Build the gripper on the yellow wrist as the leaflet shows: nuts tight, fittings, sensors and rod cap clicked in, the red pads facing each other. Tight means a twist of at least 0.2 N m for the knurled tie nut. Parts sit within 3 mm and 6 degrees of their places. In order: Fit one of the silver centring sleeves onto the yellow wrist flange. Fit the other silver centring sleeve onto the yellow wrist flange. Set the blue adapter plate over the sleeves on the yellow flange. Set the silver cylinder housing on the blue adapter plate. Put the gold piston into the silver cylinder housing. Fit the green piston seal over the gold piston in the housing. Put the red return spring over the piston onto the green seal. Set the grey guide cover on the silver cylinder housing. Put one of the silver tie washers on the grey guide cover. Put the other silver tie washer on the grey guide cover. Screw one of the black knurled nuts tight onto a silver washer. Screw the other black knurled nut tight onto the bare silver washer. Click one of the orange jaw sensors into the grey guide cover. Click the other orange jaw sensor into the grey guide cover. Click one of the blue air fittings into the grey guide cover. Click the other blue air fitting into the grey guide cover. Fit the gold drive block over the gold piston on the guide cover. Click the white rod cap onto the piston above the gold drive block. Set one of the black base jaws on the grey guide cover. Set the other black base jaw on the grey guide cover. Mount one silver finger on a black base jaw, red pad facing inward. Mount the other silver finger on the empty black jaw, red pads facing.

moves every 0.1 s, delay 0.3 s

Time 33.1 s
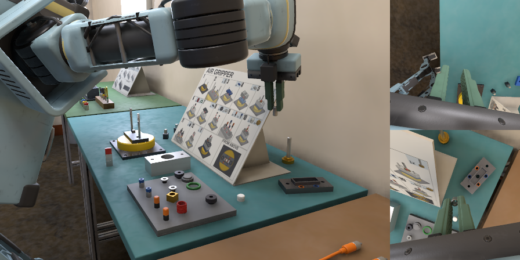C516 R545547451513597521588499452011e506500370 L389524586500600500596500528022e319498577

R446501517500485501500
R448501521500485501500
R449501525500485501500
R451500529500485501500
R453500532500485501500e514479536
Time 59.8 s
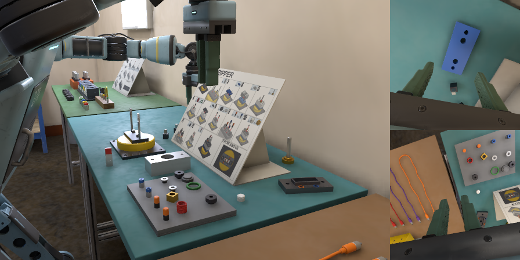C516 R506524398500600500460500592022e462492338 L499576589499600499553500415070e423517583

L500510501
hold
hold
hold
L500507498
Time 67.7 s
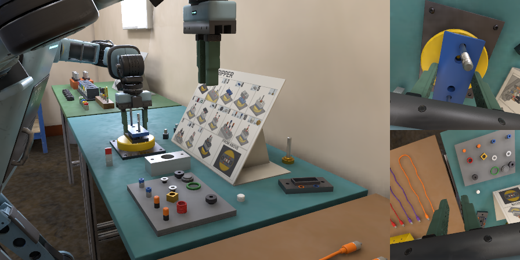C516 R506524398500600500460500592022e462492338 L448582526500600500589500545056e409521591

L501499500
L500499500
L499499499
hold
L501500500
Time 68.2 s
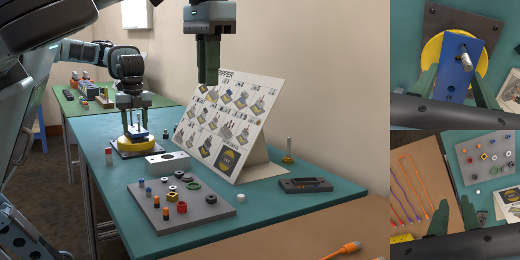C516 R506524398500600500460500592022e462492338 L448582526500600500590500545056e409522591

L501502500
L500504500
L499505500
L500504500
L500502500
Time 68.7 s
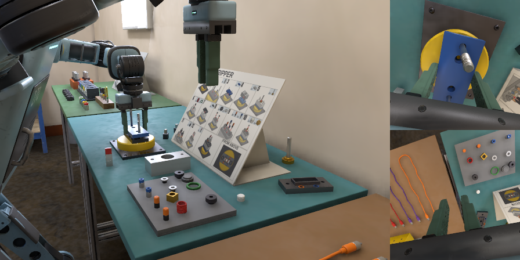C516 R506524398500600500460500592022e462492338 L448582526500600500590500545056e409522591

hold
hold
L500501500500500500514
hold
hold
hold
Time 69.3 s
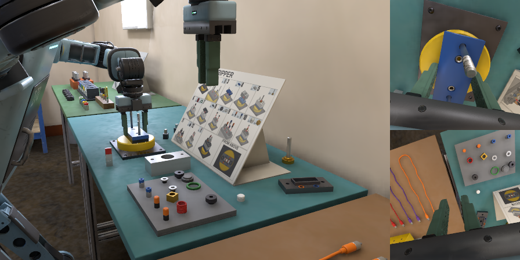C516 R506524398500600500460500592022e462492338 L448584526500600500590500545056e409523591

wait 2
L500495500
L500487500
L501479499500503499500
L503474496500509500500e506483500
L506475490500514500500e513484495
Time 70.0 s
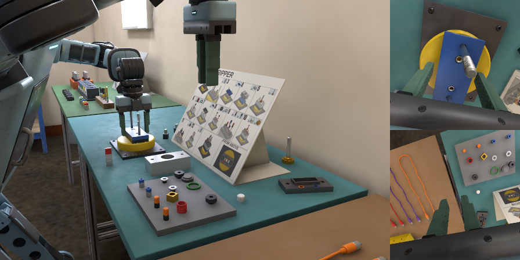C516 R506524398500600500460500592022e462492338 L448583526500600500590500545070e409523591

L511481483500517500500
L514488479500518500500
L514495478500518500500
L514498478500517500500
L514499479500517500500
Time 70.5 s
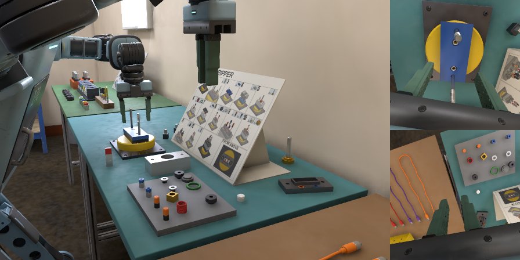C516 R506524398500600500460500592022e462492338 L451571520500600500597500523070e417516587

L513499480500518500500
L512500481500518500500
L512500481500518500500
L512499481500518500500
L512499481500517500500
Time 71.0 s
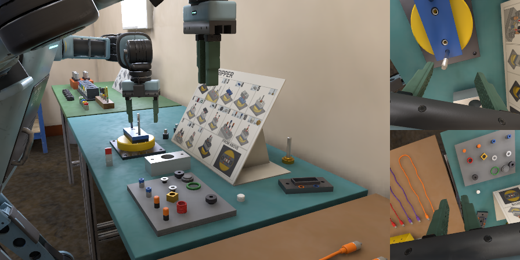C516 R506524398500600500460500592022e462492338 L458570510500600500600500493070e427516580

L513499481500517499500
L513500482500517499500
L512500481500518500500
L512499481500518500500
L513499481500517500500
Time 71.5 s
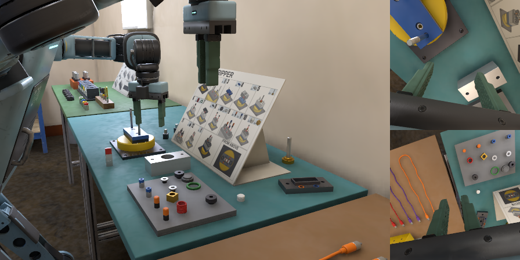C516 R506524398500600500460500592022e462492338 L465569499500600500592500460070e436516570

L513499479500517500500
L513500478500518500500
L514503479500518499500
L515508479500518499500
L512516482500516500500
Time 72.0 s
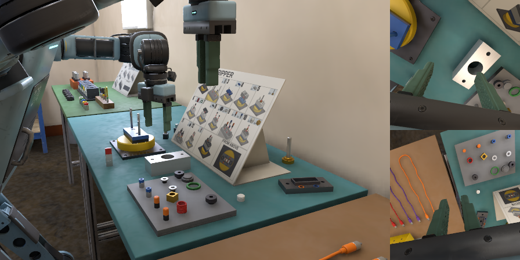C516 R506524398500600500460500592022e462492338 L472569489500600500573501432070e443515559

L507524488499514500500
L503526494499510500500
L501522498
L500514500
L500506500
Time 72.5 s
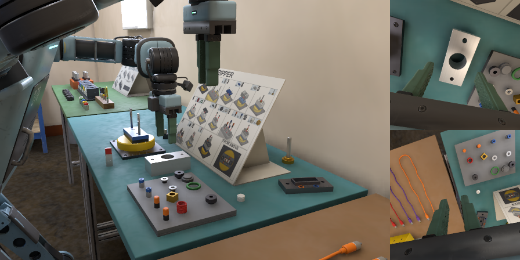C516 R506524398500600500460500592022e462492338 L479576479500600500548500412070e448519549

hold
hold
L500508500e501500499
L501516499
L501518499
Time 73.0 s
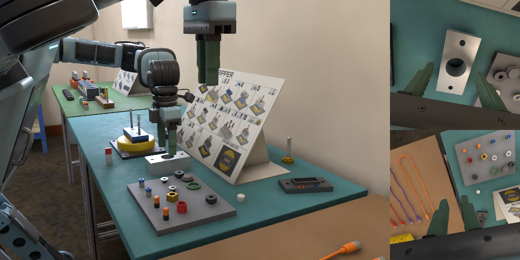C516 R506524398500600500460500592022e462492338 L479583478500600500545500411070e448522548

L500517500
L500514500
L500510500
L500505500
hold
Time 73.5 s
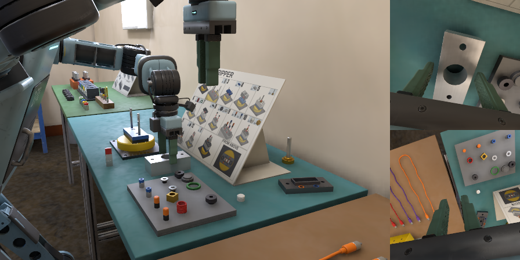C516 R506524398500600500460500592022e462492338 L479590478500600500545500411070e448525547

hold
L500500500500500500460
L500500500500500500460
L500500500500500500460
L500500500500500500460
L500500500500500500490
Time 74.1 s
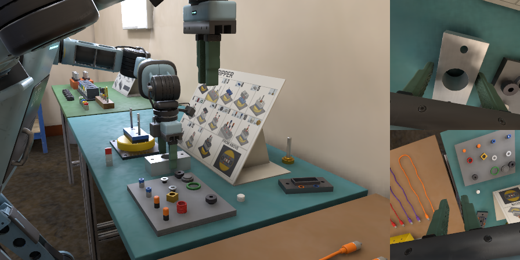C516 R506524398500600500460500592022e462492338 L479593478500600500545500411062e448526547

L500500500500500500490
L500500500500500500490
hold
L500495500
L500486500500498500500
L499473501500494499500
L496462503500489499500
L493460507500484500500
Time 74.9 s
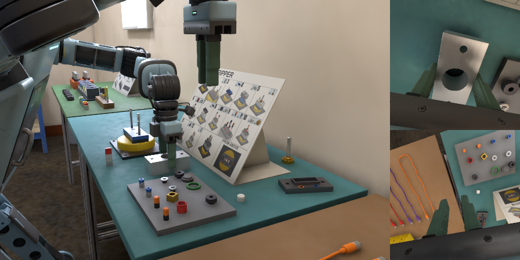C516 R506524398500600500460500592022e462492338 L479592478499600500545500411056e448526547

L490463510500482501500
L488468513500481501500
L486472515500481500500
L483477517500481500500
L482480518500482500500
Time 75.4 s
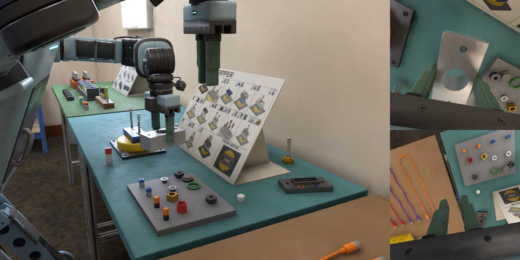C516 R506524398500600500460500592022e462492338 L476573481500600500567500426056e447518551

L482483519500482500500
L482485519500481500500
L481487520500481501500
L482487520500482500500
L481486519500481500500
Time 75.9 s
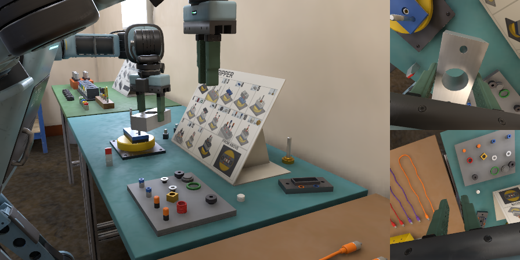C516 R506524398500600500460500592022e462492338 L466562491500600500589500454056e442512562

L481486519500481500500
L481486520500481500500
L481486520500482501500e481490520
L480486520500482501500e479489521
L480485521500481500500e477491521
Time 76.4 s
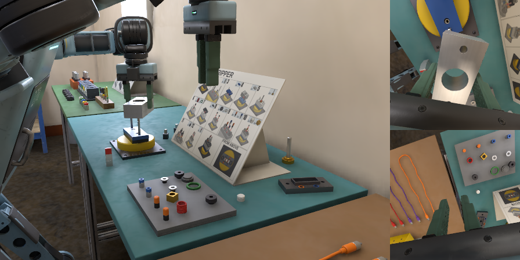C516 R506524398500600500460500592022e462492338 L456556502501600500599499489056e433509573

L478485523500481500500e474491521
L476485525500482500500e470491522
L478495523500482500500e471497519
L484514517500484501500e477508515
L491524511500489501500e485513509
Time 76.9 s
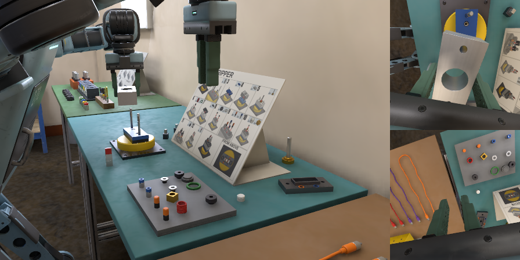C516 R506524398500600500460500592022e462492338 L444548514500600500597500525056e421505585

L496523504e493512504
L499514500e499507500
L500505500e500501499
hold
hold
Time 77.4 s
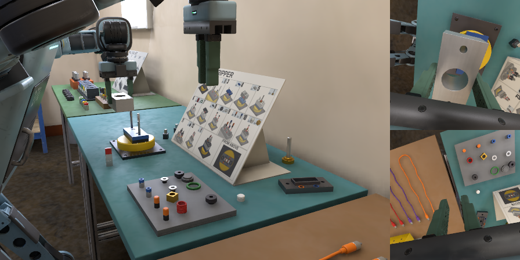C516 R506524398500600500460500592022e462492338 L438557521500600500590500544056e410508592

hold
L510499505
L520500510
L523500511
L521501510
L512503506
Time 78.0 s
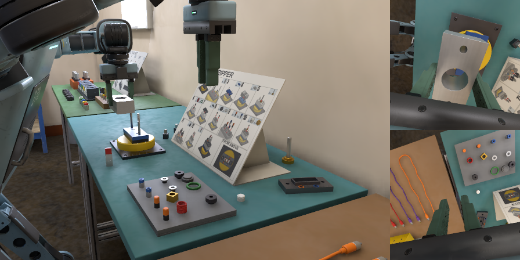C516 R506524398500600500460500592022e462492338 L441558522500600500590500544056e410509592

L503505502
hold
hold
L500498499
hold
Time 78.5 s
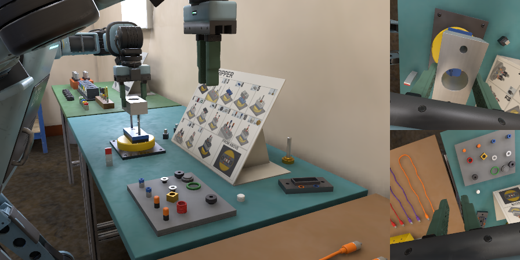C516 R506524398500600500460500592022e462492338 L448560526500600500590500544056e410511592

hold
hold
L500508500
L500517500
L500522501
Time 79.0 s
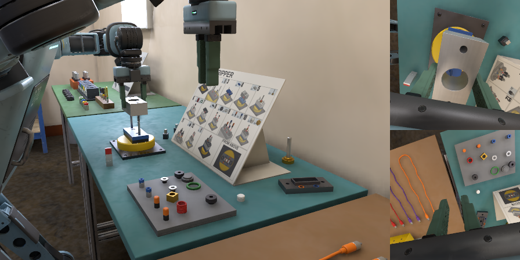C516 R506524398500600500460500592022e462492338 L448560525500600500590500544056e410511592

L500522500
L500523500
L500521500e499508500
L500514500e500504499
L500508500e500504499
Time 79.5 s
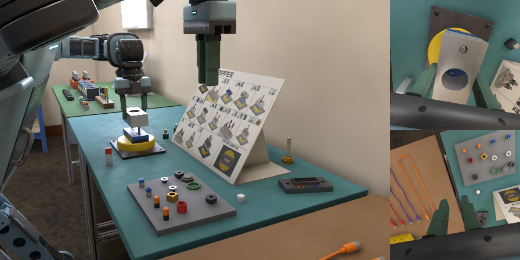C516 R506524398500600500460500592022e462492338 L448571526500600500590500544056e409516592

Le500501500
hold
L500499500
hold
L500501500500500500514
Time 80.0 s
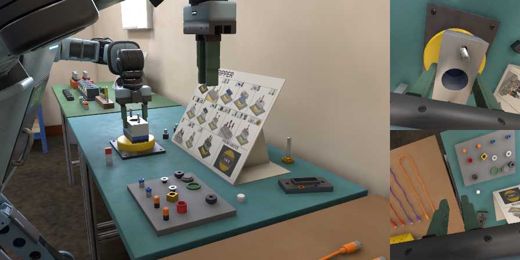C516 R506524398500600500460500592022e462492338 L448577526500600500590500544056e409519592

L500501500500500500512
hold
hold
L499500500
hold
L500498500
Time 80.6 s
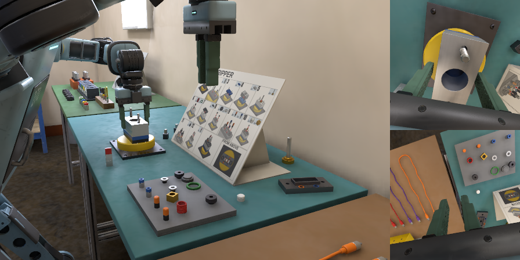C516 R506524398500600500460500592022e462492338 L448578526500600500590500544070e409519592

L500491500
L500482500
L500469502
L501459505
L503456515
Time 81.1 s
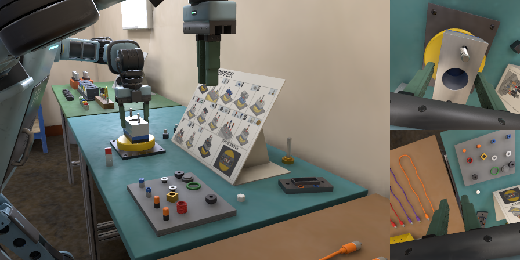C516 R506524398500600500460500592022e462492338 L448576526500600500590500544068e409518592

L505459527e482477508
L506462536
L507466540
L508468541
L508467542
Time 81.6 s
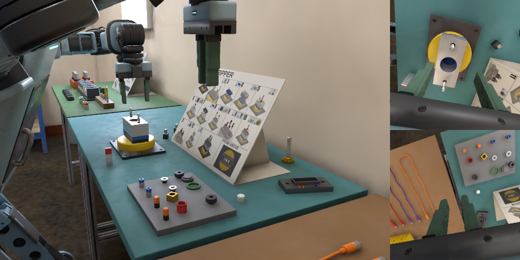C516 R506524398500600500460500592022e462492338 L449556532500600500590500544068e404509594

L507467541
L507468540
L507471538
L506474534
L504480525
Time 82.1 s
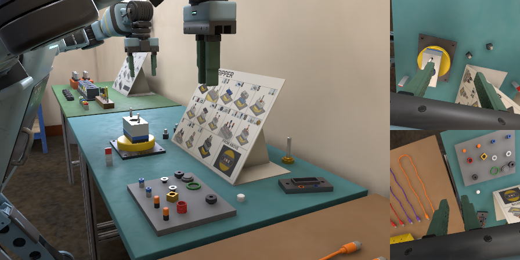C516 R506524398500600500460500592022e462492338 L453537555500600499590500544068e393503598

L503486516e497490500
L502494508
hold
L500500500
L500500500
